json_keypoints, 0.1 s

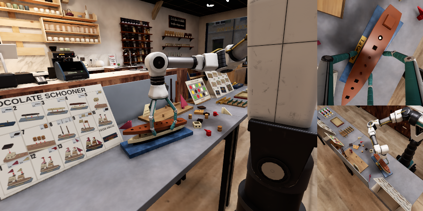R 440 -125 71, -1 -2 -100, -97 24 0, 91, tips 0 -53 200, 44 26 200, -44 26 199. Base. Camera -15 354 386, 66 -69 -30, -73 -68 -3
{"arm": {"points": [441.6, -122.7, 190.6, 494.3, -138.3, 70.3, 386.5, -111.6, 70.9], "thumb": [0.0, -53.5, 199.6], "index": [44.2, 26.4, 199.6], "middle": [-43.8, 26.0, 199.4]}, "base": [0.0, 0.0, 0.000]}

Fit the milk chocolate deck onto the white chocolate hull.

{"arm": {"points": [441.6, -123.4, 193.4, 494.9, -139.2, 73.2, 385.8, -112.1, 73.8], "thumb": [0.0, -54.0, 199.6], "index": [45.1, 26.7, 199.7], "middle": [-45.8, 26.2, 199.3]}, "base": [0.0, 0.1, 0.000]}
